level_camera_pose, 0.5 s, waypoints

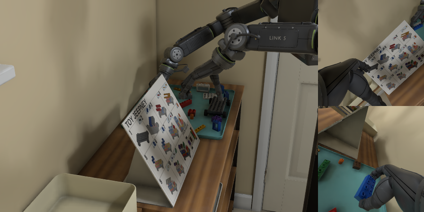R -5 703 1614, -1 100 1, -70 0 -72, 59, tips 13 5 105, 20 77 105, 6 77 105, -8 34 50, -18 33 45. L 117 452 1064, 0 100 0, 95 0 -32, 81, tips 13 10 103, 18 -89 104, 3 -90 105, -11 -90 102, -24 -88 86. Base. Camera 1570, 0 41 91, 100 1 0
R499676654499600501430500428059t500500500i500500500m500500500r500500500l500500500 L529613516500600500595500468081t500500500i500500500m500500500r500500500l500500500 B500500500

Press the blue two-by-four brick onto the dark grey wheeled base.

R524672663500600500407500462045t500512500i500495501m500493500r500501499l500501498
